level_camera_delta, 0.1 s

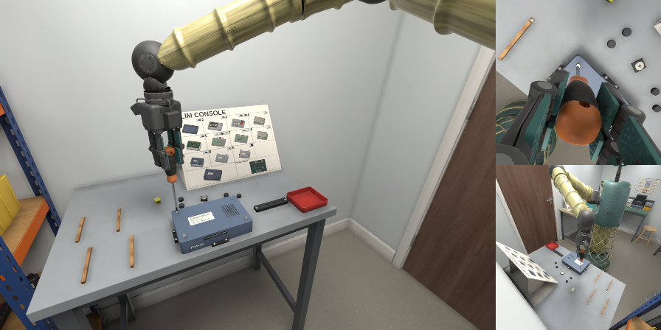R -207 251 545, -1 100 1, 60 -1 80, 31. Base. Camera 472, 0 44 90, 100 -1 0

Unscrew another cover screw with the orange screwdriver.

R499499500501554500491 B500500500
